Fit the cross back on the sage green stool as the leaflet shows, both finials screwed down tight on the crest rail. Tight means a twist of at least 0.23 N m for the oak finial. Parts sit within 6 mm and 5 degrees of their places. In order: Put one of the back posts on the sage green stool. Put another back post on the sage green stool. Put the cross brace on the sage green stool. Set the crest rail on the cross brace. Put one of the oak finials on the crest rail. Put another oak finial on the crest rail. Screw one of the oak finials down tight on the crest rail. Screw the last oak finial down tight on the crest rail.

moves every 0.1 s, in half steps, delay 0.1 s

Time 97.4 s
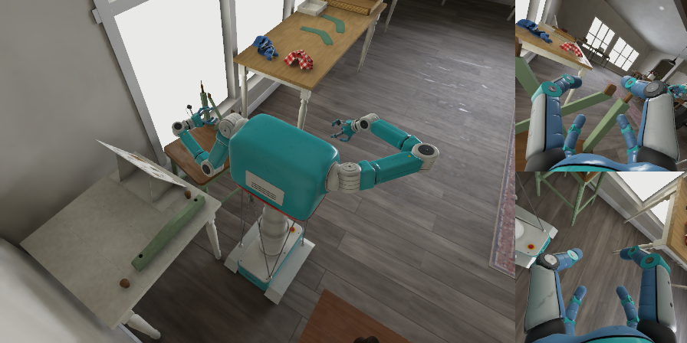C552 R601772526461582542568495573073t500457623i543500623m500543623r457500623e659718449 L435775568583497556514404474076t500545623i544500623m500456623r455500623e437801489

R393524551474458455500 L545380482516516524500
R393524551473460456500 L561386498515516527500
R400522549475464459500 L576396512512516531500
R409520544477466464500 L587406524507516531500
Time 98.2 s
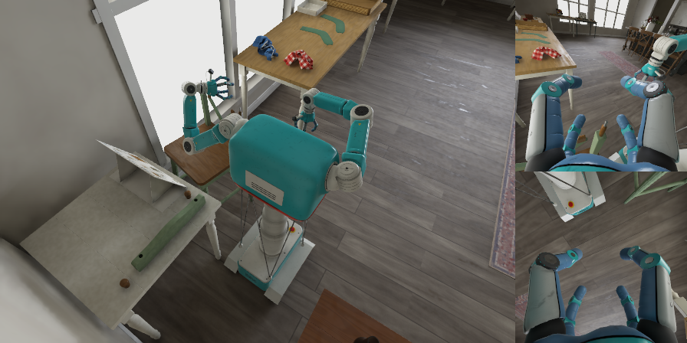C552 R565782543499600500523500597073t500457623i543500623m500543623r457500623e611717489 L468733573588531536545424454076t500545623i544500623m500456623r456500623e413775520

L601428547502514534500e487366611
L601430547503514532500
L594434543503512530500
L583440538502510528500
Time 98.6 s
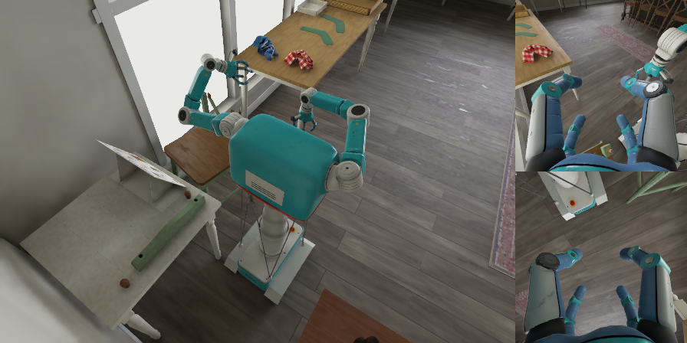C552 R565782544500600500523500597073t500457623i543500623m500543623r457500623e611716490 L491719582580553527558439447076t500545623i544500623m500456623r456500623e413742542

L562452529502506521500
L540468520502504513500
L518482510
hold
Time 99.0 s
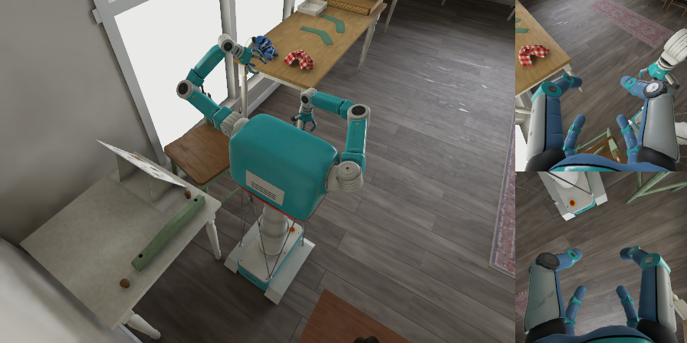C552 R565782544500600500523500597073t500457623i543500623m500543623r457500623e611716489 L503711588573564524564449443076t500545623i544500623m500456623r456500623e415721545

hold
L498496499500500500500
hold
hold
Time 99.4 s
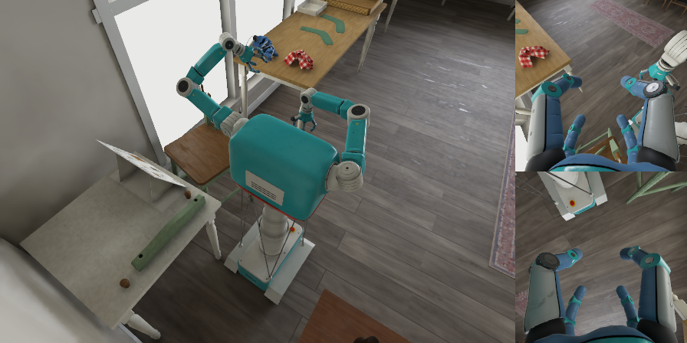C552 R565782544500600500523500597073t500457623i543500623m500543623r457500623e611716489 L503711588573564524564448443076t500545623i544500623m500456623r456500623e415721545

hold
B498500504
B495500512
B493500523
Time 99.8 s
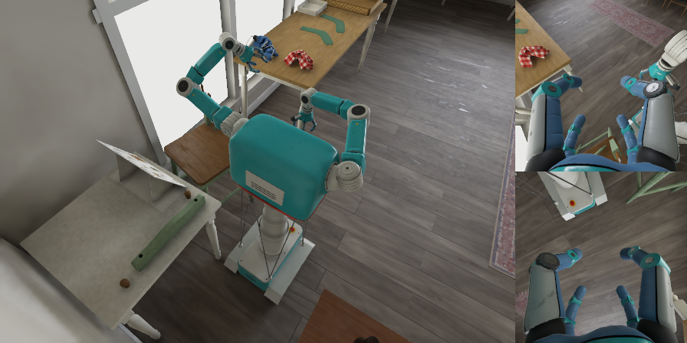C552 R564782544500600499522501597073t500457623i543500623m500543623r457500623e610716489 L502711588573564524564448443076t500545623i544500623m500456623r456500623e414721543

R495496496 B490500532
L497498497 B486501540
B483502547
R498496499 B481503556
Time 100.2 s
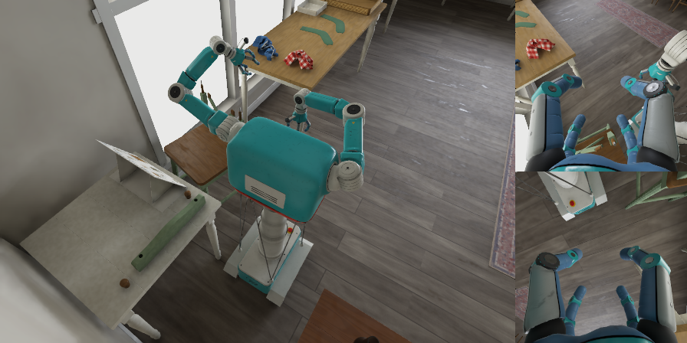C552 R553782541500600500514500599073t500457623i543500623m500543623r457500623e603717492 L487711580570564531569448449076t500545623i544500623m500456623r456500623e402721526

L498496499 B479504566
B476505577
R498498499 L496496498 B474506588
B474506598
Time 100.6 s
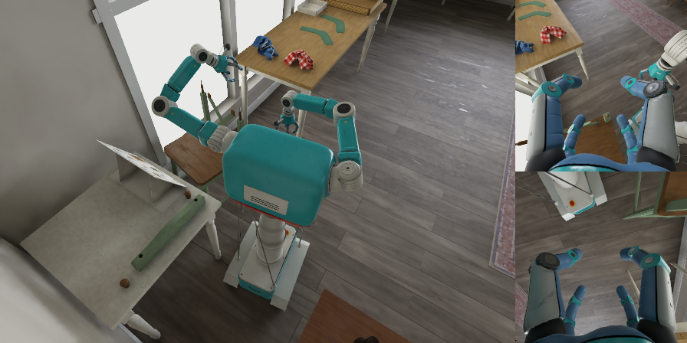C552 R535782535500600500499500600073t500457623i543500623m500543623r457500623e591717494 L464711564565564541576448460076t500545623i544500623m500456623r456500623e387721496

B472507604
R498496499 B472509608
B473511608
R500498500500498500500 L500498500 B473513609
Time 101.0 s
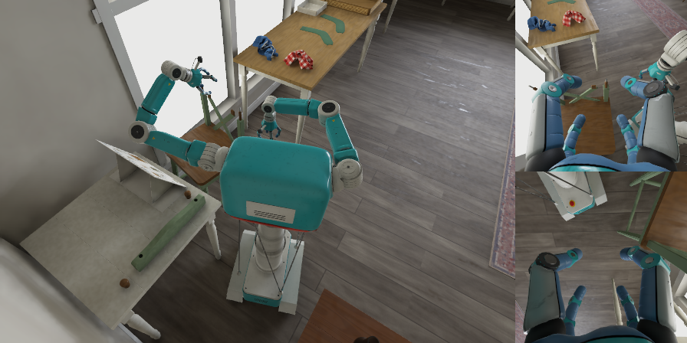C552 R513782525500600500479500598073t500457623i543500623m500543623r457500623e577717496 L438711539556564553582448476076t500545623i544500623m500456623r456500623e377721463

B473514610
B475516608
B476518604
B477518603
